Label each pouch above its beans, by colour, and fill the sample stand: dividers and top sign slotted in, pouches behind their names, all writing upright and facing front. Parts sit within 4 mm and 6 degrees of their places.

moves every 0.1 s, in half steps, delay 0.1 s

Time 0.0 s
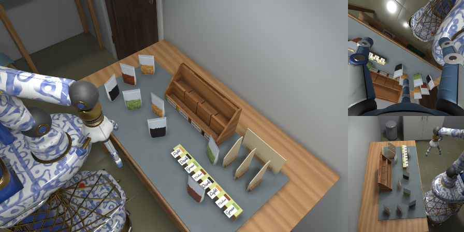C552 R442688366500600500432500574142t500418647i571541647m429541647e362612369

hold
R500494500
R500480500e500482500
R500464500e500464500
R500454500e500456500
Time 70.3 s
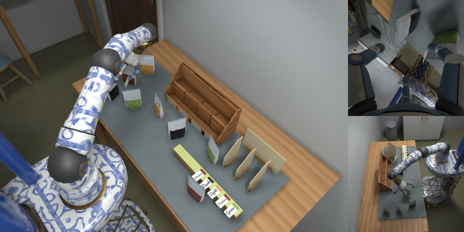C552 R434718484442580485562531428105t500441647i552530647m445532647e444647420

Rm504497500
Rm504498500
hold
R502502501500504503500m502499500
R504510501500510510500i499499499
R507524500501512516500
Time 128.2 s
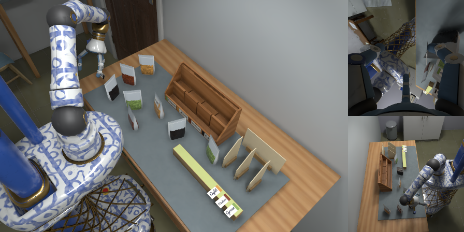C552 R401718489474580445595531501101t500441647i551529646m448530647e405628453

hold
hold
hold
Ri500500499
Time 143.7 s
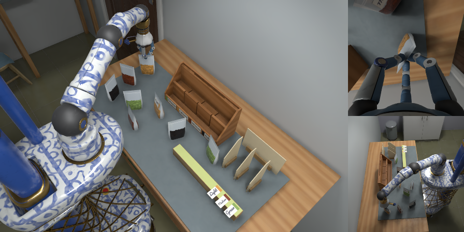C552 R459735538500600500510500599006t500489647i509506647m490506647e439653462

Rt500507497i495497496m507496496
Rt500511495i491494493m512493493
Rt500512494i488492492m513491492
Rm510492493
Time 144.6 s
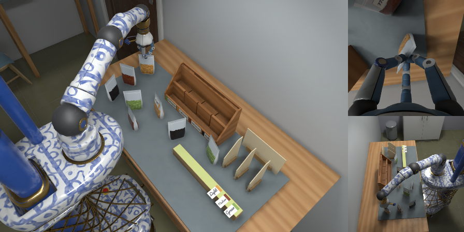C552 R459735538499600499510501599000t500491646i506505645m494505645e439654462

R500476497500506500500
R500452490500512500500
R496428468500526500500t500511494i491491494m508491494
R493412447500540500500
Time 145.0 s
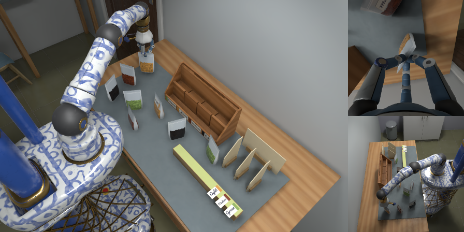C552 R459729537499600499517501598000t500491646i506504645m494505645e438645459

R492400431500546500500
R489396424499550502500
R488402426499550502500
R489414432499546502500i492491493
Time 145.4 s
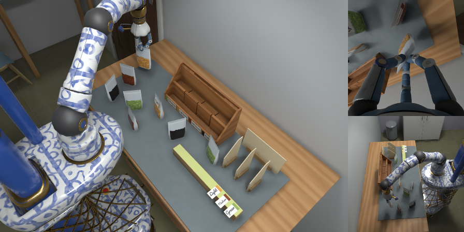C552 R458710524499600500546500589000t500491646i506504646m493504645e435627448

R491440447499534502500
R492462463497524500500
R495482482
R499494494
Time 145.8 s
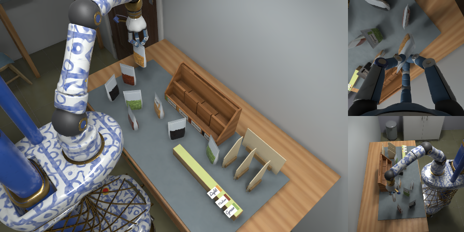C552 R455696512499600501568500573000t500491646i506504645m493504645e431614437

Ri493491494m507491495
hold
hold
R498500499500502500500 B497497500
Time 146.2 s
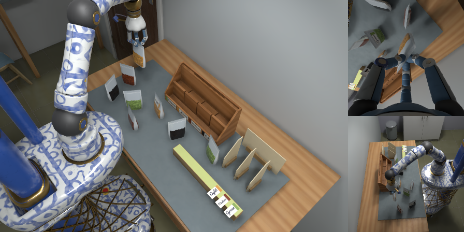C552 R455696511499600500569501573000t500491646i506504645m493504645e430613437

B493491500
B488484500
B483478500
R501498498 B479472500
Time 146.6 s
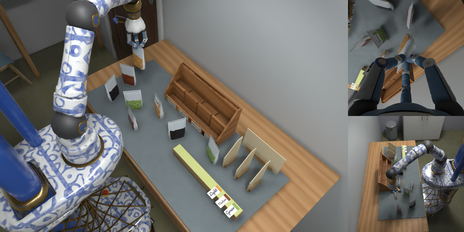C552 R455696507499600500569501572000t500491646i506504645m493504645e430613432

B475467501
Ri494490495m506491495 B472464501
B469461500
B468459500
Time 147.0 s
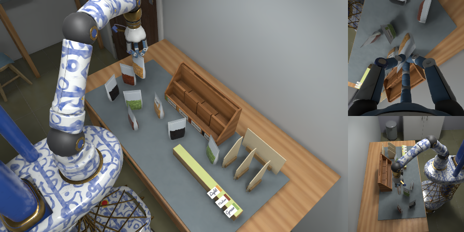C552 R457696487499600500569501572000t500491646i506504645m493504645e432613409

B467458501
B468459501
B469460500
B472463500
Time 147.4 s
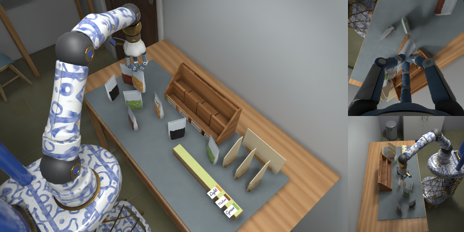C552 R458696464499600500569501572000t500491646i506504646m493504645e434613386

B474466500
B477470501
Rt500512493m505491495 B481475501
B485481500
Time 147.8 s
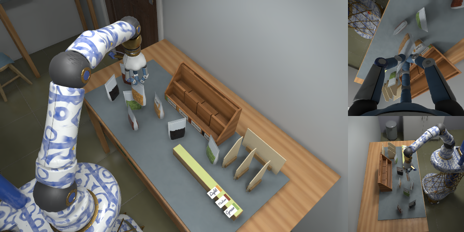C552 R460696448499600500569501572000t500491646i506504646m493504645e435613373

B490488500
B495494500
hold
hold
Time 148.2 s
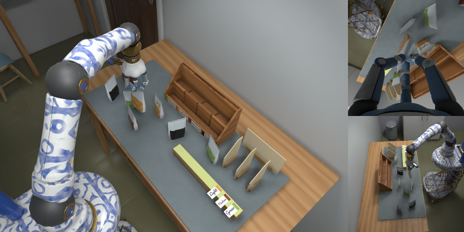C552 R460696440499600500569501572000t500491646i506503646m493504645e435613365

hold
hold
R511512481500510497500
R520526460499522494500
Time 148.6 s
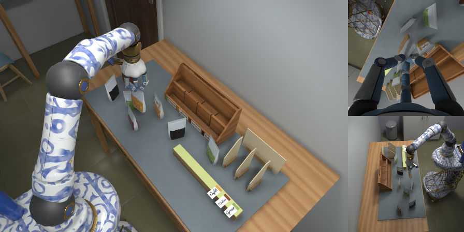C552 R460696440499600500569501572000t500491646i506503646m493504645e435613365

R521540446499532494500
R514556439501538496500
R494576435500544500500
R474590436500548503500
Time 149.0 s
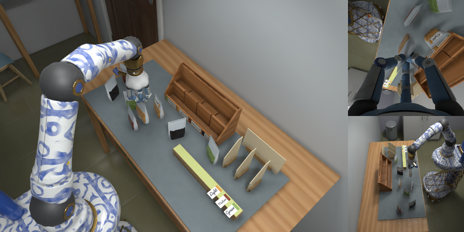C552 R464705430502600499583498555000t500491646i506503646m493503645e434610361

R467590443502546504500
R467580450502540504500
R475558463500530503500
R484538477500520503500
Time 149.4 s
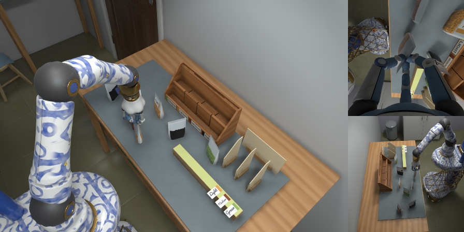C552 R457726416499600500598501521000t500491646i506503646m493503645e432609361

R494518488
R498506496500502500500t501513493i495491495m504491496
hold
hold
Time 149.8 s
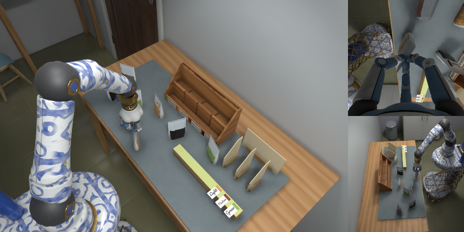C552 R455729414499600500599501515000t500491646i506503646m493503645e432609361

R500498500
hold
hold
R501512498498500499500
R502522497495500497500
